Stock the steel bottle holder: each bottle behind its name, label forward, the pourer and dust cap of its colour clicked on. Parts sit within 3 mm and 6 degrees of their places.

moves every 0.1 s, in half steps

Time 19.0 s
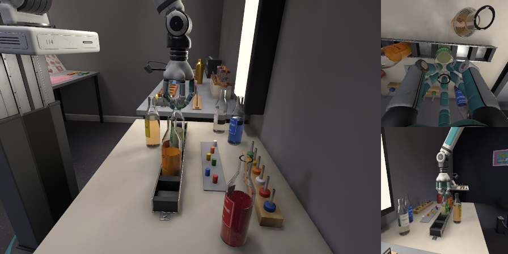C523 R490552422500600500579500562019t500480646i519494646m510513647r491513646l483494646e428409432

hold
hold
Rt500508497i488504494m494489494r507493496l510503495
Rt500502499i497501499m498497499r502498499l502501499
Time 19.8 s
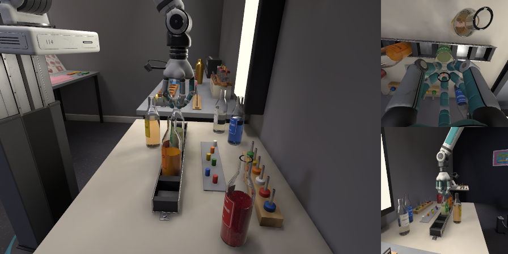C523 R490550422500600500579500562023t500477647i521493647m511515647r490514646l481493647e427408432

R481448507t500497499i503499499m503503499r498503499l497498499
R464430517t500493499i507497499m506508499r494508500l491497500
R435444530t500490500i510497500m507511500r492510501l489497500
R412474538500500500500t500492500m506510500r493510501l490498501
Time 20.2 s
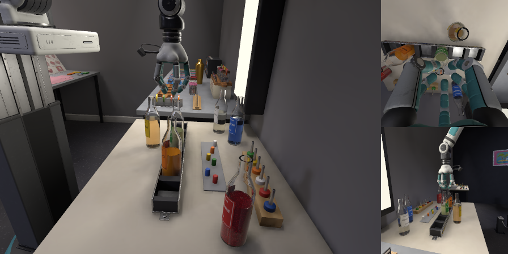C523 R482539425500600500579500562037t500471646i526491646m516520646r485520646l475491646e416398435

R412500538t500496501
R424514535
R453518522
R479516507r499501500
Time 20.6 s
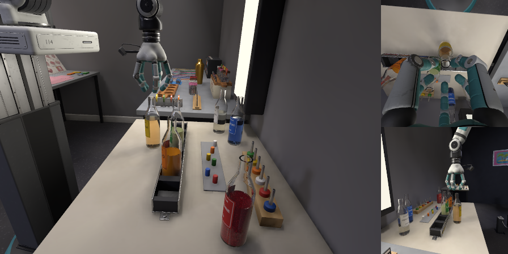C523 R467541433500600500579500562050t500467647i531490646m519527646r481526646l469490647e410393439

R491508500
hold
hold
R497512499t500505499i497501500m499498500r502497500l503501500
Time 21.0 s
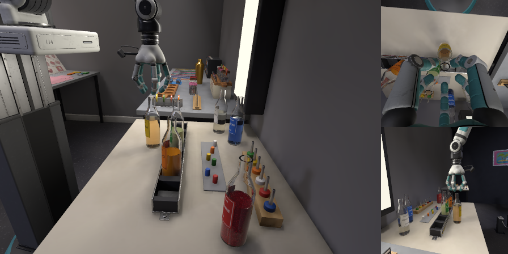C523 R466542433500600500579500562050t500467647i531490646m519527646r481527646l469490647e410394438

R496528500t500506499i496501500m498497500r503496500l505501500
R496544500t500506500m498497500
R497550499t500505500i496501500m498497500r503496500l505502500
R497538499t500504500i496501500m498497500r503496500l505502500
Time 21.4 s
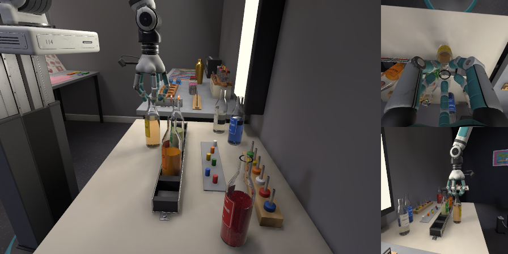C523 R466551433500600500579500562040t500473647i527491646m517524646r483523646l473491647e417399438

R496518500t500505500i496501500m498497500r503496500l505502500
R496504500t500505500i496501500m498497500r503496500l505502500
Rt500505500i496502500m497497500r503496500l505502500
Rt500505500i496502500m497497500r503496500l505502500
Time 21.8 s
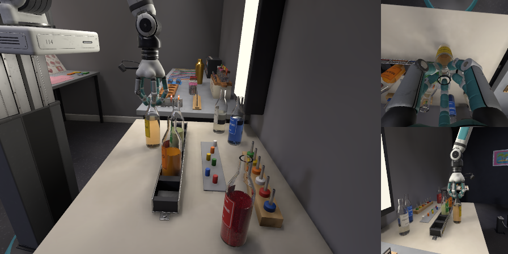C523 R465554434500600500579500562030t500479647i523492646m515521646r487519647l479493647e419400438

Rt500505500i496502500m497496500r503496500l505502500
Rt500499500i495501500m498496500r503496500l505502500
Ri495501500m498496500r500499499l501500499
Ri499500500m497496500r500500499
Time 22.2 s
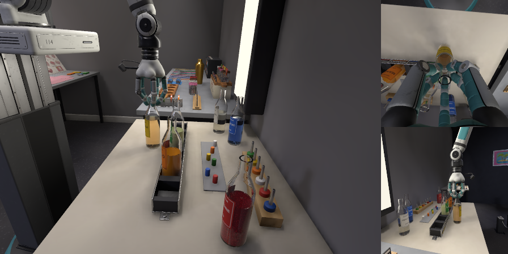C523 R465553433500600500579500562024t500480647i519494647m512517647r489516647l482495648e419400438

Ri500500499m497496500
Rt500503498i495502497m498497498r503496498l506502497
Rt500508496i489504494m495493494r507491495l512504494
Rt500512494i483506491m491488491r510486491l518506490
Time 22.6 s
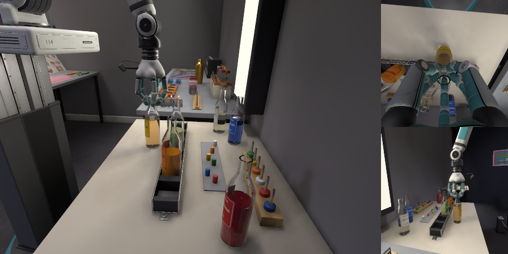C523 R465554433500600500579500562022t500480646i518494646m511515646r490515646l482494647e419400438

Rt500512494i483506491m491487491r509486491l519506490
Rl518506490
Ri483505491
hold
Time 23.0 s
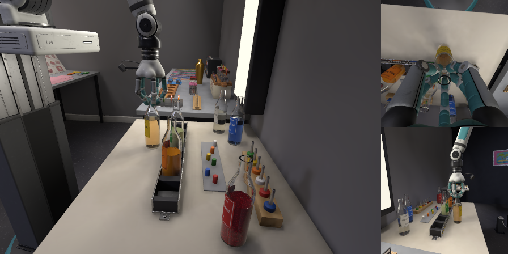C523 R465554433500600500579500562020t500481646i517495646m510514646r490514646l483494647e419400438

hold
R499486498
R500470500
R506438508499506498500
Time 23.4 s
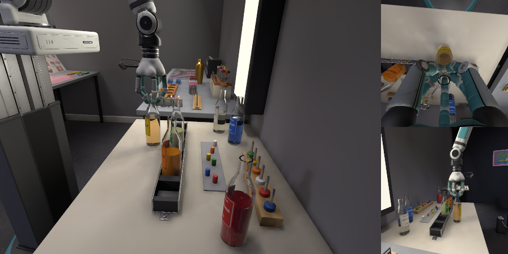C523 R466551434500600500579500562020t500481646i517494646m510514646r490514646l483494647e417399438

R517414523500510500500
R537420547500512500500
R558446568500512500500
R569474578500512500500
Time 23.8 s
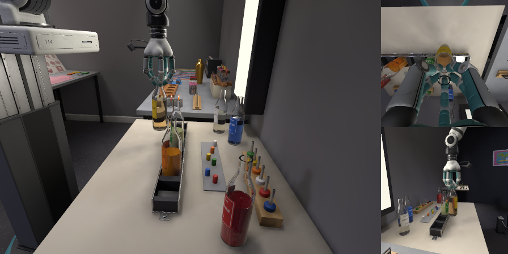C523 R474536444500600499584500555020t500481646i517494646m510514646r490514646l483494647e410394444

R569494578502512499500
R558504570502512499500
R547508560502510499500m492488493
R533512542502506499500
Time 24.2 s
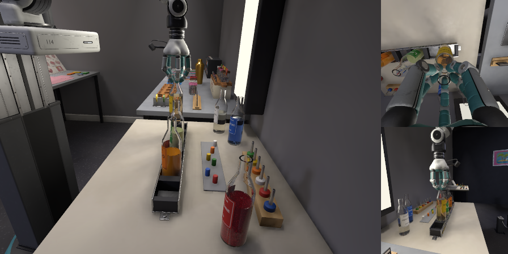C523 R488537460500600499588500547020t500481646i517494646m510514646r490514646l483494647e418400451

R521512526502504499500
R509508511
R502502504
hold
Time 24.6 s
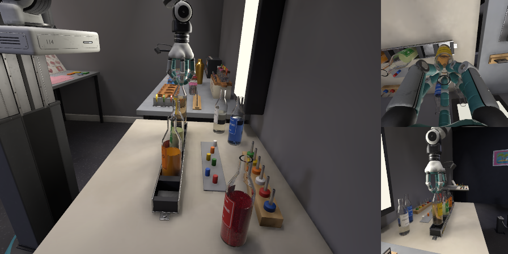C523 R491540464500600500589500545020t500481646i517494646m510514646r490514646l483494647e422403452

hold
R497496497
hold
hold
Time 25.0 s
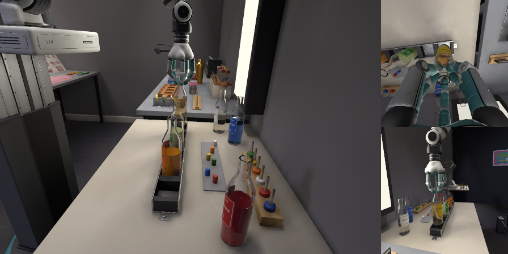C523 R491540464500600500589500545020t500481646i517494646m510514646r490514646l483494647e422403452

R496500500500502500500
R495504502500504500500
R496506502500504500500t500511495m493488492r508486491l519506489
R497506499
